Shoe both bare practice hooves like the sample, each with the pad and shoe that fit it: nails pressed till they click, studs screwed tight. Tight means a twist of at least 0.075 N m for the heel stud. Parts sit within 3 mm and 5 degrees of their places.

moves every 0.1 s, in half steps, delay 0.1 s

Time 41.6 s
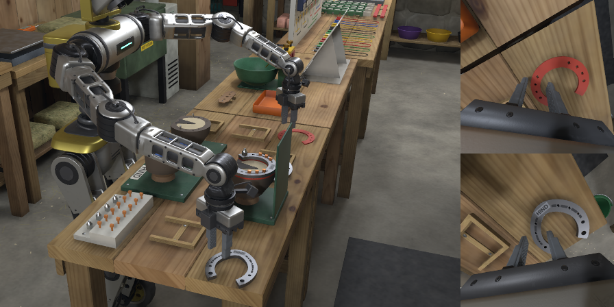C527 R500692510500600500569500428038e438624544 L559692700500600500554500416038e498610727

hold
hold
hold
R500506500
R502516499
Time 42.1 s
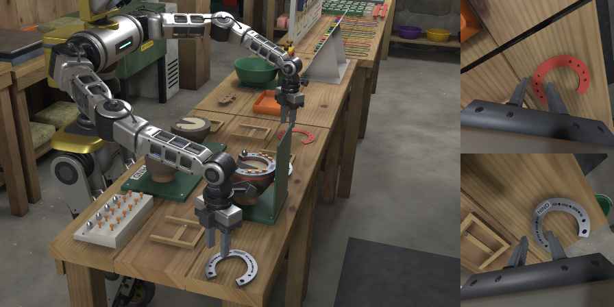C527 R500692510500600500569500428038e438624544 L559692700500600500554500416038e498610727

R502520499
R500520500
R498518501
R500516500
R502510499
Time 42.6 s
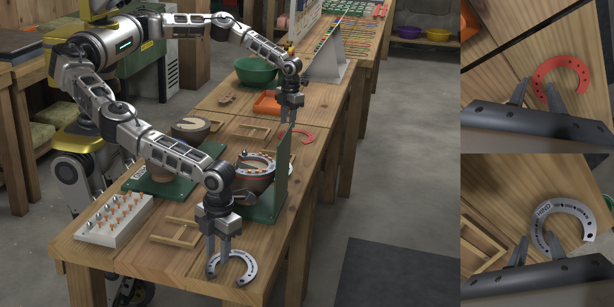C527 R500697510500600500569500428038e439626546 L559692700500600500554500416038e498610727

R500506500
R500502500
R500500500500500500462
hold
R500500500
